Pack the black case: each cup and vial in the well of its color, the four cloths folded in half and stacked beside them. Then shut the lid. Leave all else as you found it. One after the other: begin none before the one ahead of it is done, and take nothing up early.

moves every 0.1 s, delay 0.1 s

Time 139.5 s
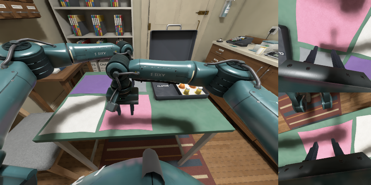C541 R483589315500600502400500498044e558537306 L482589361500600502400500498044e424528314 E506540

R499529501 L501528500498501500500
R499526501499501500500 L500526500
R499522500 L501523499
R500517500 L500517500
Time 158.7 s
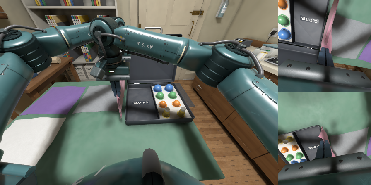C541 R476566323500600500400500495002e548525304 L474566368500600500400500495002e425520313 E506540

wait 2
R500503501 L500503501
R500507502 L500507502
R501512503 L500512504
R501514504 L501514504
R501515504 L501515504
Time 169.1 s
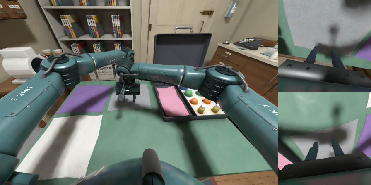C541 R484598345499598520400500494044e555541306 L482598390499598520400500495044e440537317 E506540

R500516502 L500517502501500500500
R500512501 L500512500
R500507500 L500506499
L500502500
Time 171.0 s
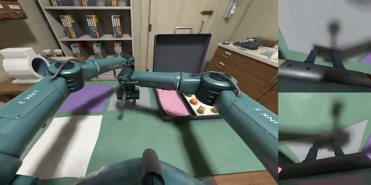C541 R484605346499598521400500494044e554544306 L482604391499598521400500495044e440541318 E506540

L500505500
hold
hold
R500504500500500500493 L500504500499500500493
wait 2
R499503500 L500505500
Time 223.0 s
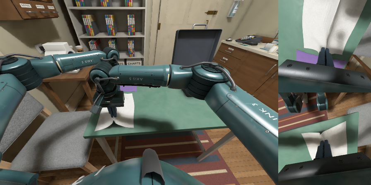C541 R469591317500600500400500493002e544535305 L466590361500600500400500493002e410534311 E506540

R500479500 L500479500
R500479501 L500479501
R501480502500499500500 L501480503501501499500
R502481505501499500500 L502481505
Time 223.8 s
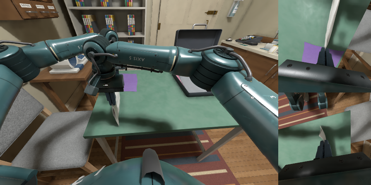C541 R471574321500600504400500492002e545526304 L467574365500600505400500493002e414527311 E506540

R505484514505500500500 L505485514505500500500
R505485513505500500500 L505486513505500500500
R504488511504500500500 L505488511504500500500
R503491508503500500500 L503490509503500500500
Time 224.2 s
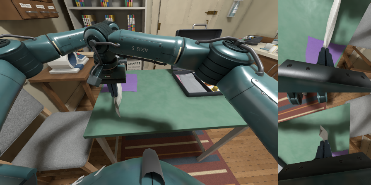C541 R473568326499599511400500492002e546523303 L469567371500599511400501493002e417524312 E506540

R502493506502500500500 L502493506503500500500
R501496503 L501497503
L501499501
hold
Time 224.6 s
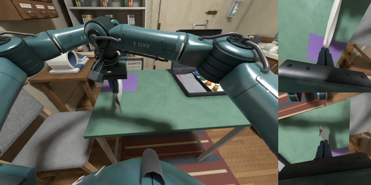C541 R473566328499599513400500492002e546521303 L470565372500599514400501493002e418523312 E506540

hold
hold
hold
hold
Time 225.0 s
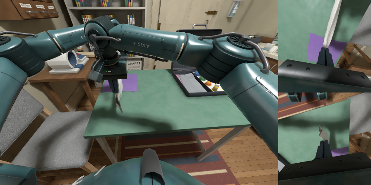C541 R473566328499599513400500493002e546522303 L470565372500599514400501493002e418523312 E506540

R500501499
hold
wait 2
R500500500 B500499500
B502497500
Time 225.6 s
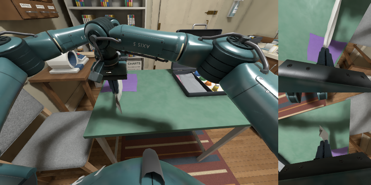C541 R473566328499599513400500493002e546522303 L470565372500599514400501493002e418523312 E506540

B504494500
B507490500
B509486500
B511483500
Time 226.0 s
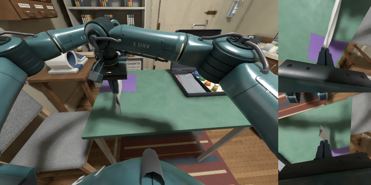C541 R473566328500599513400500493002e547522303 L470565372500599514400501493002e419523312 E506540

B513480500
B515476500
B517473500
B519471500
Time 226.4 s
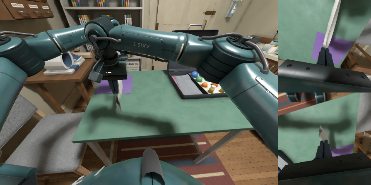C541 R473566328499599513400500493002e548522304 L470565372500599514400501493002e420523313 E506540

B520469500
B521467500
B522465500
B524463500
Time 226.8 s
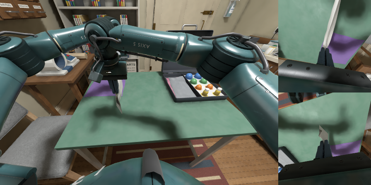C541 R473566328499599513400500493002e548522304 L470565372500599514400501493002e420523313 E506540

B525462500
B525461500
B525461500
B525461500
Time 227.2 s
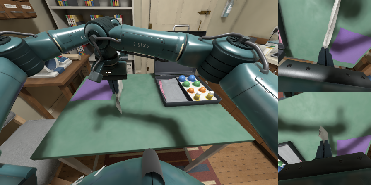C541 R473566328499599513400500493002e546522303 L470565372500599514400501493002e418523312 E506540

B525461500
B524462500
B524463500
B523464499
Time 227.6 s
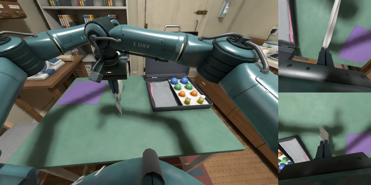C541 R473566328499599513400500493002e548522304 L470565372500599514400501493002e420523313 E506540

B522465499
B521468500
B519470501
B518473500
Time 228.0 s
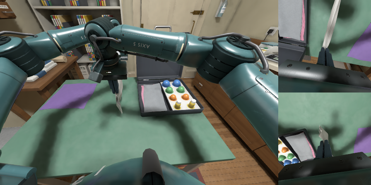C541 R473566328499599513400500493002e548522304 L470565372500599514400501493002e420523313 E506540

B516475500
B514478500
B511481500
B509485500
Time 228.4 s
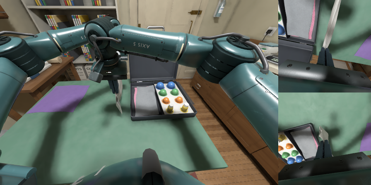C541 R473566328499599513400500493002e547522303 L470565372500599514400501493002e419523312 E506540

B508489500
B506493500
B503496500
hold
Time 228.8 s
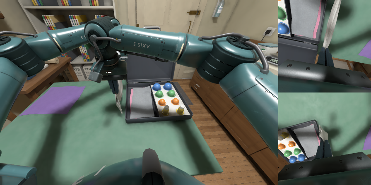C541 R473566328499599513400500493002e546522303 L470566372500599514400501493002e418523312 E506540

hold
hold
hold
hold
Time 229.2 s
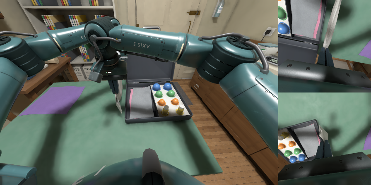C541 R473566328499599513400500493002e546522303 L470565372500599514400501493002e418523312 E506540

hold
hold
hold
hold
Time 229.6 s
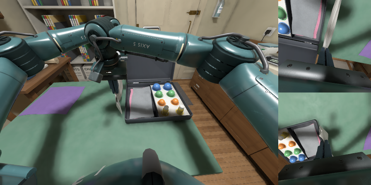C541 R473566328499599513400500493002e546522303 L470565372500599514400501493002e418523312 E506540

hold
hold
hold
R500503500 L500503500
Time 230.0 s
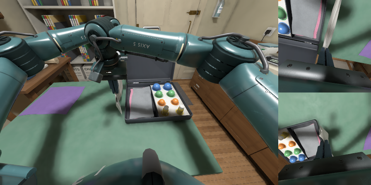C541 R473566328499599513400500493002e546522303 L470565372500599514400501493002e418523312 E506540

R500507500 L500507500
R501511500 L501512500
R501514499 L501514500
R501515499 L501515500
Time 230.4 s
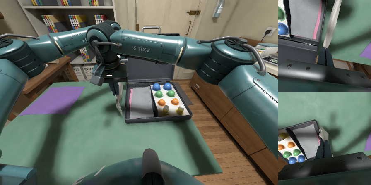C541 R473570328499599513400500492002e547524303 L470570372500599514400501493002e418525312 E506540

R502514499501500500500 L501514499500499501500
R504513500 L503514499
R506512500 L506512500
R508511500 L508511501
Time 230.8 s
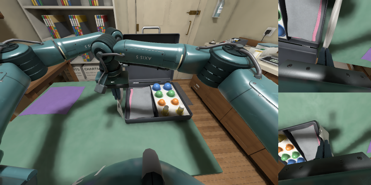C541 R475576328499599514400500492002e549526304 L472576372499599514400500492002e418528313 E506540

R510510501 L510511501
R512509501 L511510501
R512509501 L512509501
R511510501 L512509501
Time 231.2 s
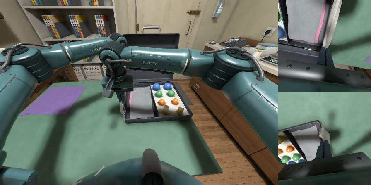C541 R480580328499599514400500492002e554529305 L476580372499599514400500493002e422529314 E506540

R511510500 L512510501
R512509500 L512510501
R512509501 L512509501
R511509501 L511509501
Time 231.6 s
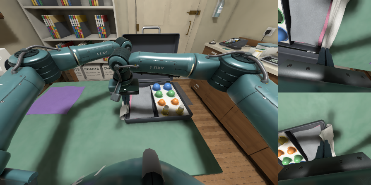C541 R485584328499599514400500492002e559531305 L481584373499599514400500492002e426531315 E506540

R511510501 L511509501
R511510501 L511510501
R511510501 L511510501
R511510501 L510511501
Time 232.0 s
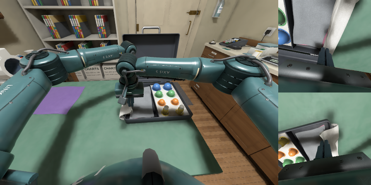C541 R489588329499599514400500492002e564533305 L486588373499599514400500493002e430533316 E506540

R510510501 L510511501
R510511500 L511511501
R510511500 L511510501
R512510501500501500500 L511509501
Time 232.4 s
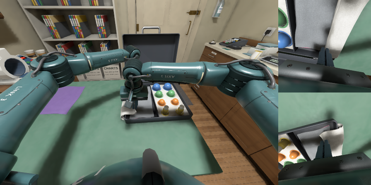C541 R494593329499599514400500492002e568535305 L491593373499599514400500493002e435536317 E506540

R512508501 L511509501
R512507501 L512508501
R513507501 L513507501
R514506501 L514506501
